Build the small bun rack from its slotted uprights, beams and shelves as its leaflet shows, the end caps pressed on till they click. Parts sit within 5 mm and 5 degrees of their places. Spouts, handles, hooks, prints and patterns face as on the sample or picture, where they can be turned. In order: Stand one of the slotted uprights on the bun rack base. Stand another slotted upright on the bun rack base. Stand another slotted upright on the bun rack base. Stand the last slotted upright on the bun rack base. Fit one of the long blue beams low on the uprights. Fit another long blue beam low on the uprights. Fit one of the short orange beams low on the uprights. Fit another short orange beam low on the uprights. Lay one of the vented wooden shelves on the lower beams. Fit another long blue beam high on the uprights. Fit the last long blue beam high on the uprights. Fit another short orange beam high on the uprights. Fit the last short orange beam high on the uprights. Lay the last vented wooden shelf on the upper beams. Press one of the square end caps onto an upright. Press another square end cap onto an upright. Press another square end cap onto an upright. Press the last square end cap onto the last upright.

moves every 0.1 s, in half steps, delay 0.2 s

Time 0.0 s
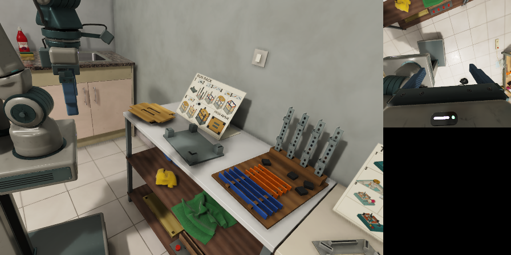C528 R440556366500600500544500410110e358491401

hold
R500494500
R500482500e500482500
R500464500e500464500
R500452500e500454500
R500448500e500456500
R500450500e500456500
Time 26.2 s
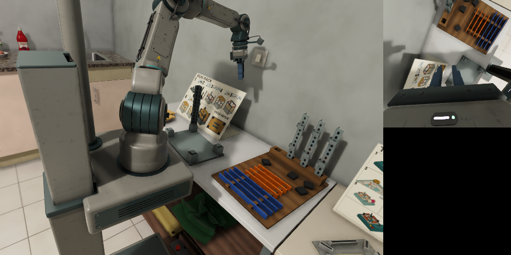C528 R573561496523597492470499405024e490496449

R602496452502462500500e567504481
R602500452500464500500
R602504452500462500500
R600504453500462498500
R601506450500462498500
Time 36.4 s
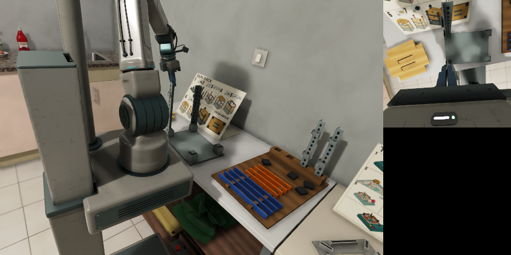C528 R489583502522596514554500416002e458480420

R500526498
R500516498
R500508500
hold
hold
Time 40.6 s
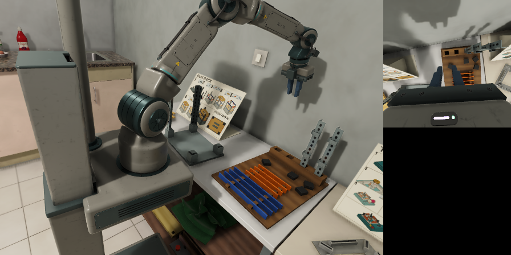C528 R627565463524596517557500418023e529499429

R598528451502500498500
R577540462
R551544474502498498500
R526542488
R509536496e506514509
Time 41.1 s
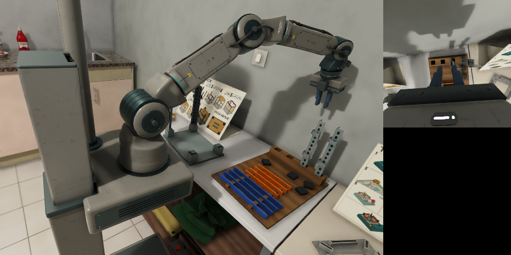C528 R649573452524595518558501418023e548514423

R502522500e498506511
Re497502505
hold
R500498498
hold
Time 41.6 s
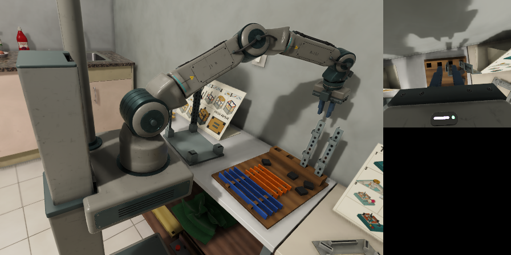C528 R650578452525595518558500419023e549517424

hold
hold
R500512500
R500526500
R500536500
R500534500
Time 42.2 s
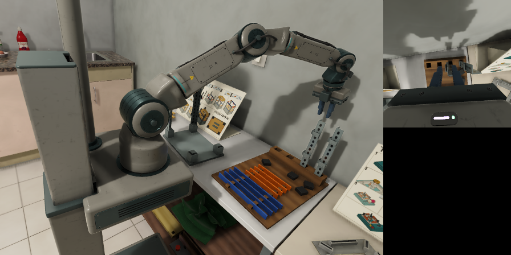C528 R650580452525595518558500419023e549517424

R500530498
R500526498
R500522500
R498516500
R498508500
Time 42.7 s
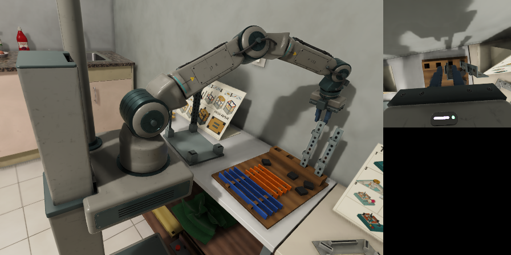C528 R650588451525595518558500419023e550518425

R500502500
hold
R500500500500500500476
hold
hold
hold
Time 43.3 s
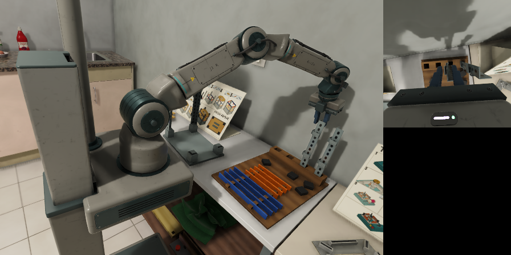C528 R650589451525595518558500419002e550518425

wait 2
R500482500
R500462500
R500442500
R496434499500498500500
R484428504500490500500
